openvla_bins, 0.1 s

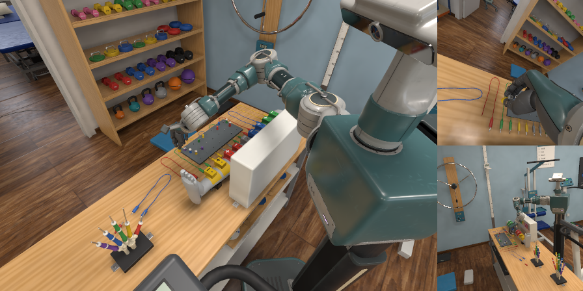R -166 -1 910, -7 76 65, -59 -56 59, 4, tips 16 38 124, 21 56 125, 3 58 125, -13 52 122, -28 54 109. Base. Camera 1577, -1 -73 -68

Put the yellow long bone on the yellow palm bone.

120 135 112 128 124 124 0 128 129 127 128 128 128 128 127 128 128 128 128 129 127 128 128 128 128
